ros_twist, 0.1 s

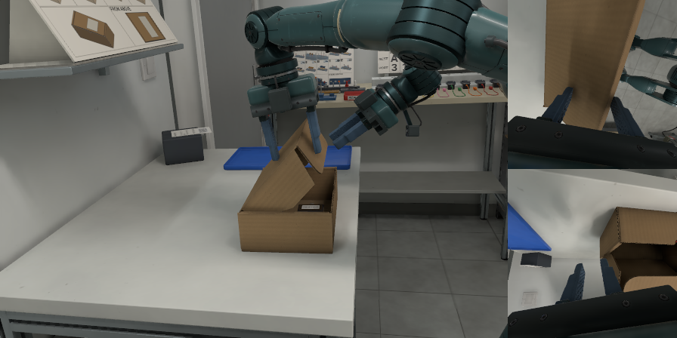R 463 -162 121, 81 11 -57, -26 95 -19, 27. L 526 42 158, -17 0 -99, -99 1 17, 64. Base. Camera 417 832 387, 22 -93 -31, -98 -20 -8

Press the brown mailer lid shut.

right_twist: {linear: {x: 0.015, y: -0.124, z: 0.052}, angular: {x: -0.85, y: 0.28, z: 0.69}}
right_gripper: {position: 0.040}
left_twist: {linear: {x: -0.021, y: -0.001, z: -0.046}, angular: {x: 0.00, y: -0.50, z: 0.00}}
left_gripper: {position: 0.059}
cmd_vel: {linear: {x: 0.000, y: 0.000}, angular: {z: 0.00}}
